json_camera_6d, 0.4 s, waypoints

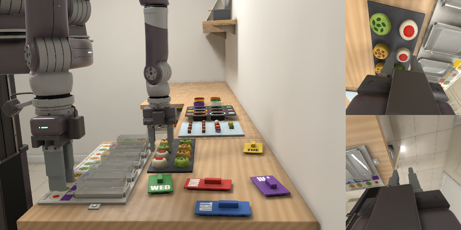R -200 117 632, 4 98 19, -9 19 -98, 28. L -33 96 1052, 5 98 18, -99 3 10, 44. Base. Camera 330, -4 -98 -18
{"right": {"position": [-0.200, 0.117, 0.632], "rotation": [0.996, -0.023, -0.091, -0.085, 0.188, -0.978], "gripper": 0.028}, "left": {"position": [-0.033, 0.096, 1.052], "rotation": [-0.090, 0.184, -0.979, -0.995, 0.030, 0.097], "gripper": 0.044}, "base": [0.000, 0.000, 0.000]}

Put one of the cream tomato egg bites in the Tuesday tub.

{"right": {"position": [-0.200, 0.117, 0.632], "rotation": [0.996, -0.023, -0.091, -0.085, 0.189, -0.978], "gripper": 0.028}, "left": {"position": [-0.033, 0.106, 1.055], "rotation": [-0.089, 0.184, -0.979, -0.995, 0.031, 0.096], "gripper": 0.044}, "base": [0.000, 0.000, 0.000]}
